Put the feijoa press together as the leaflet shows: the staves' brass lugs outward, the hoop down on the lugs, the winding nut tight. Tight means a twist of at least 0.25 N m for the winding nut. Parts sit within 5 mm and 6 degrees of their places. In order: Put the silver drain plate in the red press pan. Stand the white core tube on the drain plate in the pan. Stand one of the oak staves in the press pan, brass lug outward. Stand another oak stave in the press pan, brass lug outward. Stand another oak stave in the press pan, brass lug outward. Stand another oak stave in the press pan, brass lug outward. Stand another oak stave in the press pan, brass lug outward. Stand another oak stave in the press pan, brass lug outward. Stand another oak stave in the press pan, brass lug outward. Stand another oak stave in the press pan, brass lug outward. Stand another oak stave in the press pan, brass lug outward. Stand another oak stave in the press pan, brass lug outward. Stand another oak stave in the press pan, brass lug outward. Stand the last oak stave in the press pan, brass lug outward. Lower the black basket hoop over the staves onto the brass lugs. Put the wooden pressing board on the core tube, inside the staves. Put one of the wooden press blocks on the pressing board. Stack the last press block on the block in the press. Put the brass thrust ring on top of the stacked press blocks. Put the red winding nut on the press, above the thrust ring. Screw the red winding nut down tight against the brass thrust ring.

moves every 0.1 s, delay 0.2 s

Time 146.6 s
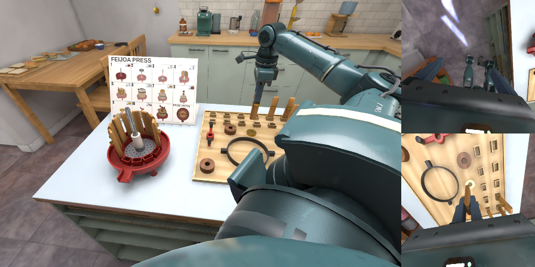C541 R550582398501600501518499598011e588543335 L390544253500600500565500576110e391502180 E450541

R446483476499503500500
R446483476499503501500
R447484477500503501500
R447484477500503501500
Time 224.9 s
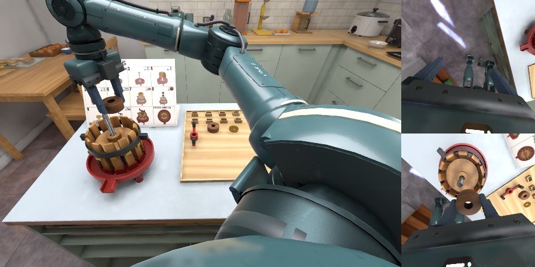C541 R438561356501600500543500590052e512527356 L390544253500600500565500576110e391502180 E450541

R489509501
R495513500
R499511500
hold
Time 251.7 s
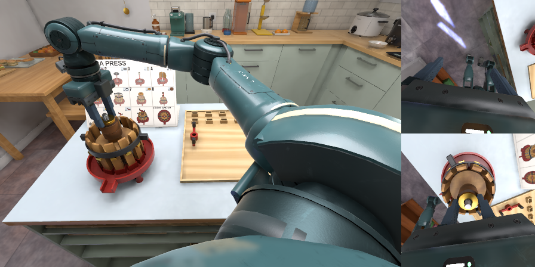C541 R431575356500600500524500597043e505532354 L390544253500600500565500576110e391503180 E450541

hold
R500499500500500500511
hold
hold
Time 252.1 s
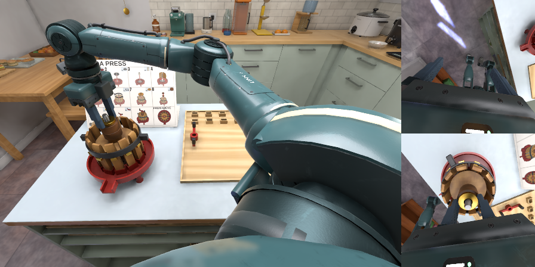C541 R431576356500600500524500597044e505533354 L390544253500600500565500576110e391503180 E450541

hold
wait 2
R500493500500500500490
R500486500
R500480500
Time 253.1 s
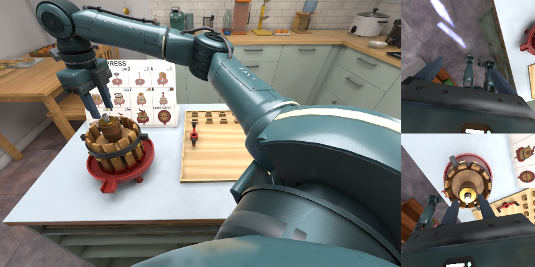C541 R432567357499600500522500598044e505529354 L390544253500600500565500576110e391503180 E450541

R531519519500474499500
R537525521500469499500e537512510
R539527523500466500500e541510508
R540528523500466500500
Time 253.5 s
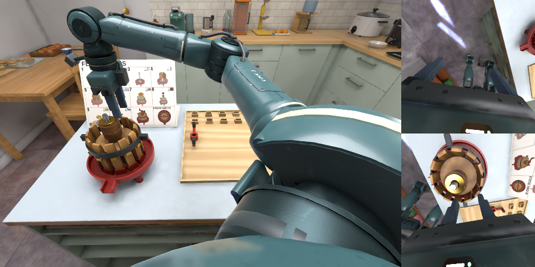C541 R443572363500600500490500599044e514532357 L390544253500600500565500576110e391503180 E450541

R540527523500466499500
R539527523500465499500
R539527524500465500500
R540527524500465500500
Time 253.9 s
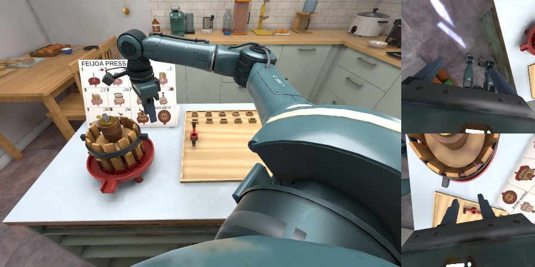C541 R460584373501600500441500581044e531537359 L390544253500600500565500576110e391503180 E450541

R540527523500465500500
R539527523500466500500
R538526522500467500500
R533524520501471500500
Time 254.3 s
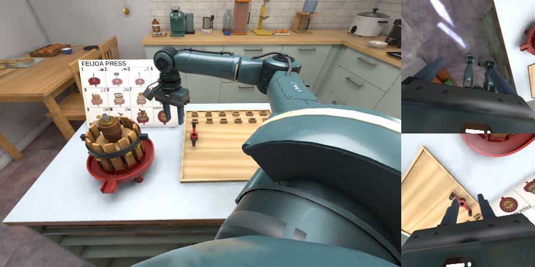C541 R478596384500600500408500540044e547542358 L390544253500600500565500576110e391503180 E450541

R526523516501477500500
R516524509500486499500
R507524504500494499500
R501519501500498500500e497502501
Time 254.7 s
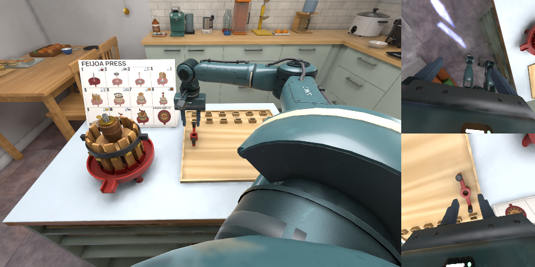C541 R492607391501600500400501502044e556544355 L390544253500600500565500576110e391503180 E450541

R499512500e498498501
R500506500e500499500
hold
R500500500
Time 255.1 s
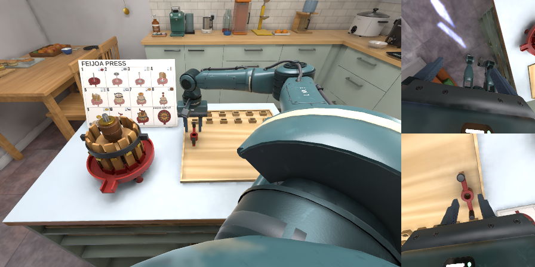C541 R492614392501600500400501499044e556544355 L390544253500600500565500576110e391502180 E450541

hold
R500501500
R501505500
R501511500
R501517500
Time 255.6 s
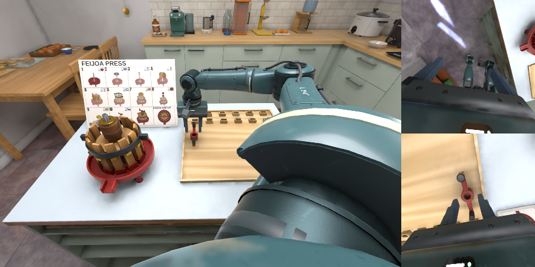C541 R492615392501600500400501499044e556545355 L390544253500600500565500576110e391502180 E450541

R500520500
R500517499
R499511500
R500505500
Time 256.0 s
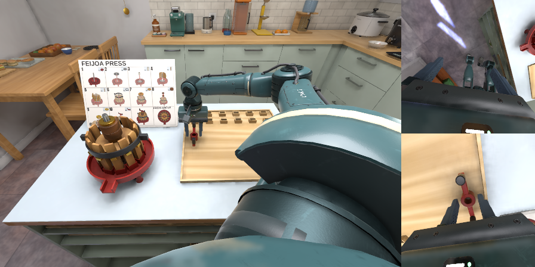C541 R493622392501600500400501499044e555547356 L390544253500600500565500576110e391502180 E450541

R500501500
hold
hold
R500500500500500501481
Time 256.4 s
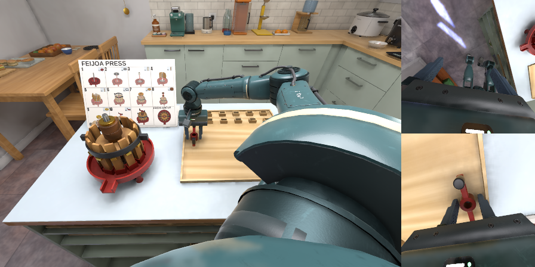C541 R493625392501600500400501499044e554548356 L390544253500600500565500576110e391502180 E450541

hold
R501500500500499500500
hold
hold
hold
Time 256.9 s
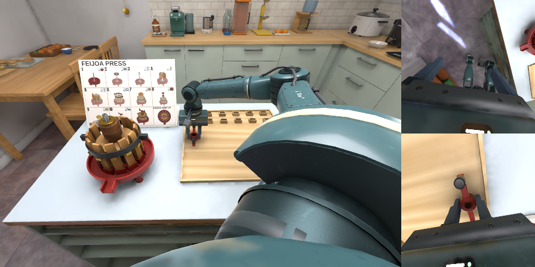C541 R493625392500600500400500498034e555548355 L390544253500600500565500576110e391502180 E450541

hold
R500493500
R499484499500501500500
R494469497500503500500
R490457494500506500500
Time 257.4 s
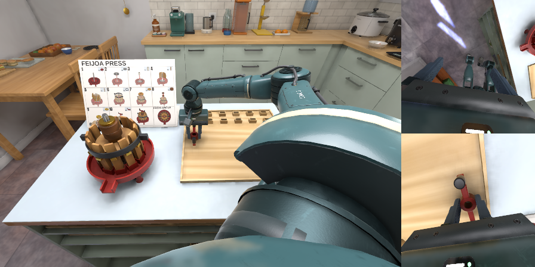C541 R493623392500600500400500498033e555548355 L390544253500600500565500576110e391502180 E450541

R482451489500511500500
R475451485500515500500
R468454482500518500500
R464458479500521500500e474488507
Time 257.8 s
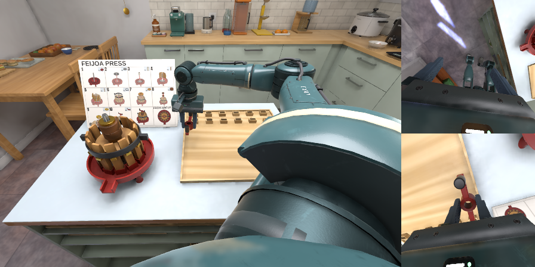C541 R487604388500600500401500511033e555544356 L390544253500600500565500576110e391502180 E450541

R461461477500523500500e469487507
R459463476500524500500e464488505
R458466476500525500500e463487503
R458466475500526500500
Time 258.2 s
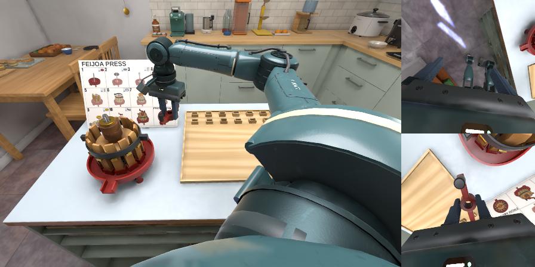C541 R471586379500600501410500543033e544539358 L390544253500600500565500576110e391503180 E450541

R458466475500526500500
R457467475499525501500
R458469476500525501500
R461471478500524500500
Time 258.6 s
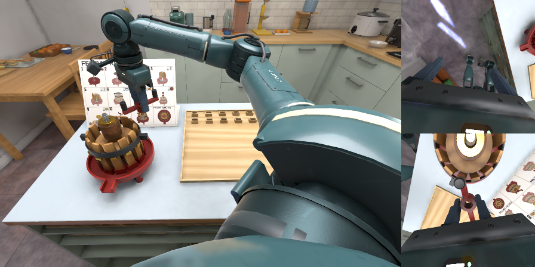C541 R452571368501600501433500574033e526533359 L390544253500600500565500576110e391502180 E450541

R466477480500520500500
R473486484500516500500
R481498489500512501500e484493493
R488508494500507501500e492500497
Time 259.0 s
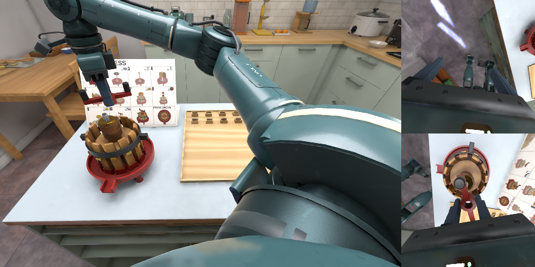C541 R435560359501600500460500592033e508527355 L390544253500600500565500576110e391502180 E450541

R495512498500503500500e498506500
R499511499500501500500e499505501
R500506500
hold
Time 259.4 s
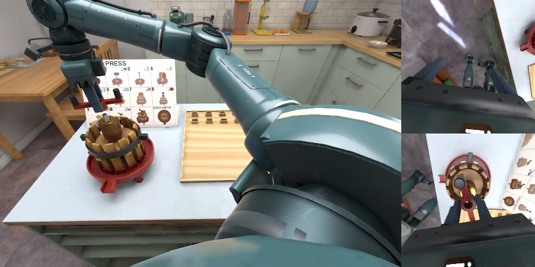C541 R431564356500600500470500595033e503527353 L390544253500600500565500576110e391502180 E450541

hold
hold
R501501499
R501503499
R501506500
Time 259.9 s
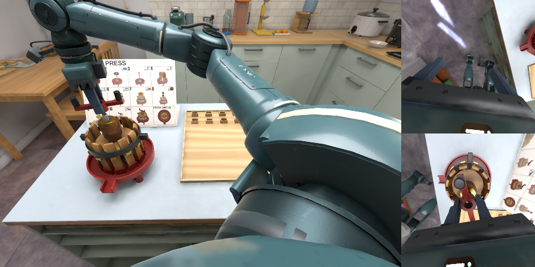C541 R431564356500600501470500595033e504527353 L390544253500600500565500576110e391502180 E450541

R501507500
R500505500
R500502500
R500501500
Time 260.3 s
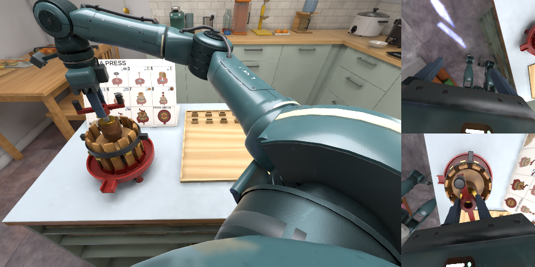C541 R431567356500600500470500595033e504528353 L390544253500600500565500576110e391502180 E450541

R500501500
R500501500
R500501500500501500500
R500501500500507500500
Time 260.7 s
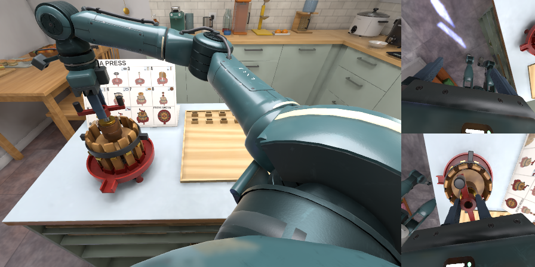C541 R431568356500600500470500595033e504529354 L390544253500600500565500576110e391502180 E450541

R500501500500516500500
R500501500500529500500
R500501500500539500500
R500501500500544500500e501498500
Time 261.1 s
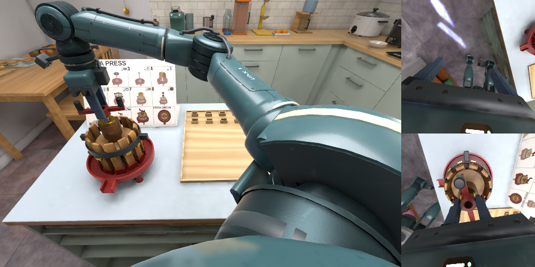C541 R431568356500600500487500599033e504529354 L390544253500600500565500576110e391502180 E450541

R500501500500546500500
R500501500500546500500
R500501499500546501500e501500501
R500501499500546501500
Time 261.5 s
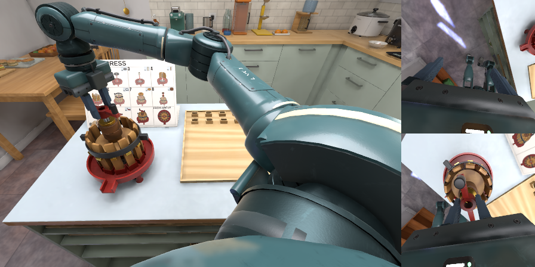C541 R431568356500600500552499585033e504529354 L390544253500600500565500576110e391502180 E450541

R500501499500547500500e502499500
R500501499499547500500
R500500499499546500500
R499500499500546500500e501496499
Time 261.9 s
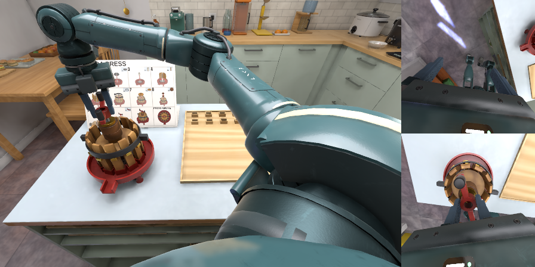C541 R431569356500600501595499531033e504529354 L390544253500600500565500576110e391503180 E450541

R499500499500546501500
R499500499500542501500
R499500499500536501500
R499500499500526501500
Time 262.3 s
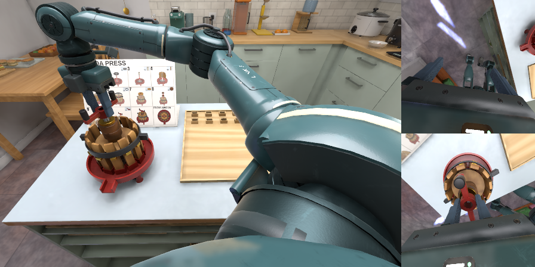C541 R431568356501600501593500462033e505528353 L390544253500600500565500576110e391502180 E450541

R499500499500516501500
R499500499500507501500
R499500499500502501500
hold
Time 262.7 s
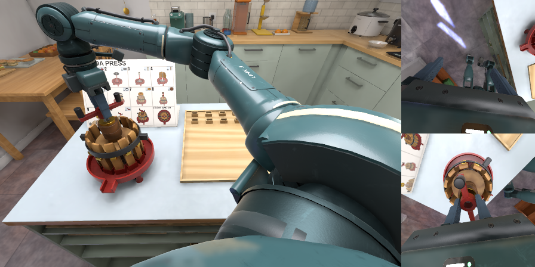C541 R431569356501600500574500433033e505528353 L390544253500600500565500576110e391502180 E450541

hold
R499501499500499501540
R499501499500499501540
R499501499500500501540
R499500501500500500540
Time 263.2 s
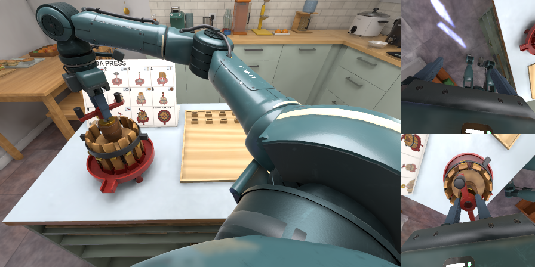C541 R431569356501600500574500432033e505528353 L390544253500600500565500576110e391502180 E450541

R500499501500500500540
R500499500500500500540
R500500500500500500540
R500500500500500500532
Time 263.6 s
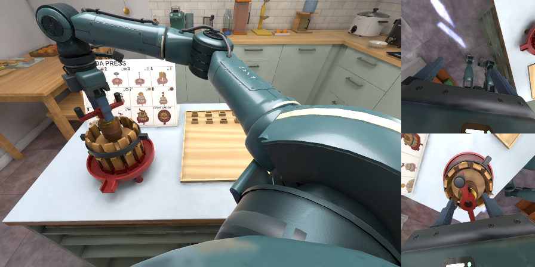C541 R431569356500600500574500432069e505528353 L390544253500600500565500576110e391502180 E450541

hold
R500500500
hold
hold
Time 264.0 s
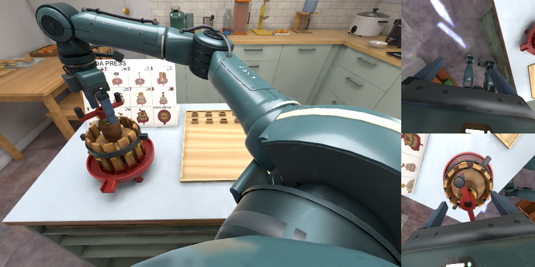C541 R431569356500600500574500432105e505528353 L390544253500600500565500576110e391502180 E450541

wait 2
R513500501500497500500
R526500501500494501500
R531500502499492501500
R529500501499491500500e528500507
